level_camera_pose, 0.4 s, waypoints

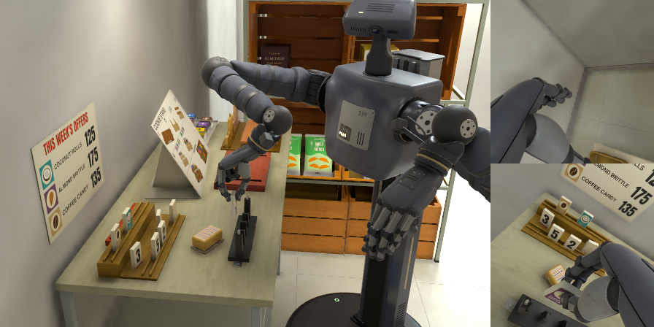R -31 589 1099, -2 99 -15, -99 0 12, 7, tips 15 36 124, 24 57 125, 6 57 124, -10 42 56, -22 42 51. L 263 485 747, 0 100 0, 83 0 55, 96, tips 15 12 123, 21 -106 124, 4 -106 125, -13 -107 122, -28 -104 102. Camera 752, 0 41 91, 100 0 0
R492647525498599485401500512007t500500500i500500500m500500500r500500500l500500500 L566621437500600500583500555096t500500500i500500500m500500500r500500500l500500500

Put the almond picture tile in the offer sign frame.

R497651523498599484401500512000t501512496i499494498m500495498l501499500 L566621437500600500583500556096
